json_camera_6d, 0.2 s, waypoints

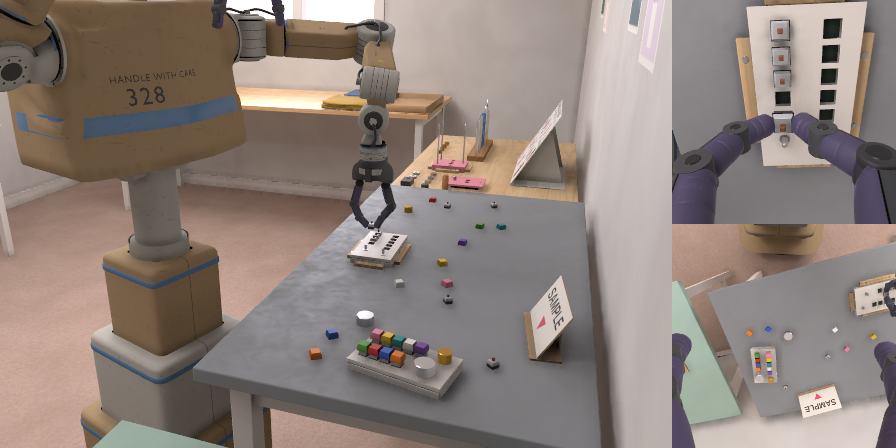R -143 -345 1018, 0 94 34, 60 -28 75, 126, tips 0 -74 146, 0 74 147. L 81 -5 1375, 0 94 34, 94 11 -32, 10, tips 0 13 146, 0 -14 147. Base. Camera 1378, -1 -94 -34
{"right": {"position": [-0.143, -0.345, 1.018], "rotation": [-0.803, -0.201, 0.561, 0.596, -0.275, 0.754], "gripper": 0.126, "thumb": [0.000, -0.074, 0.146], "index": [0.000, 0.074, 0.147]}, "left": {"position": [0.081, -0.005, 1.375], "rotation": [0.338, -0.324, 0.883, 0.941, 0.113, -0.319], "gripper": 0.010, "thumb": [0.000, 0.013, 0.146], "index": [0.000, -0.014, 0.147]}, "base": [0.000, 0.000, 0.000]}

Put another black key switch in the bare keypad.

{"right": {"position": [-0.143, -0.345, 1.018], "rotation": [-0.803, -0.201, 0.562, 0.596, -0.276, 0.754], "gripper": 0.126, "thumb": [0.000, -0.074, 0.146], "index": [0.000, 0.074, 0.147]}, "left": {"position": [0.082, 0.001, 1.378], "rotation": [0.338, -0.324, 0.884, 0.941, 0.113, -0.319], "gripper": 0.000, "thumb": [0.000, 0.009, 0.144], "index": [0.000, -0.008, 0.144]}, "base": [0.000, 0.000, 0.000]}
